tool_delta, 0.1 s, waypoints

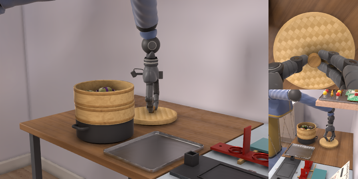R 71 414 1509, 1 100 0, 19 0 98, 20, tips 0 -22 176, 15 20 178, -15 20 178. Base. Camera 471, 0 22 98, 100 1 0

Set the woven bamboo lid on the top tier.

R501500500500501499485t500524489i500481493m500483494 B500501500
